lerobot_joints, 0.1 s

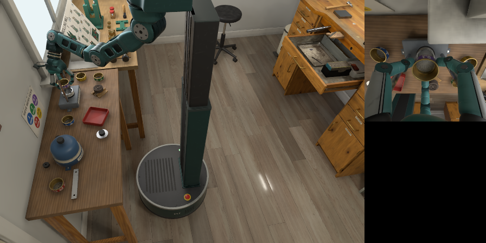R joints 33 45 55 41 -101 94, 560 -222 127, 0 1 -100, -47 -88 0, 52, tips 0 -34 152, 30 17 152, -29 17 152. Torso joints 775. Base. Camera 83 871 1048, -10 -63 -77, -99 13 2
{"j1.pos": 32.6, "j2.pos": 45.2, "j3.pos": 55.4, "j4.pos": 40.9, "j5.pos": -101.3, "j6.pos": 93.8, "grip.pos": 35, "thumb_x.pos": 0.0, "thumb_y.pos": -34.2, "thumb_z.pos": 151.9, "index_x.pos": 30.2, "index_y.pos": 17.5, "index_z.pos": 152.0, "middle_x.pos": -29.0, "middle_y.pos": 16.7, "middle_z.pos": 152.1, "t1.pos": 775.3, "forward.pos": 0.0, "left.pos": 0.0, "turn_left.pos": 0.0}

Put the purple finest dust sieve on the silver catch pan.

{"j1.pos": 32.6, "j2.pos": 44.8, "j3.pos": 51.5, "j4.pos": 40.5, "j5.pos": -97.7, "j6.pos": 90.7, "grip.pos": 25, "thumb_x.pos": 0.0, "thumb_y.pos": -22.1, "thumb_z.pos": 147.6, "index_x.pos": 15.2, "index_y.pos": 6.5, "index_z.pos": 146.0, "middle_x.pos": -13.0, "middle_y.pos": 7.3, "middle_z.pos": 145.7, "t1.pos": 775.4, "forward.pos": 0.0, "left.pos": 0.0, "turn_left.pos": 0.0}
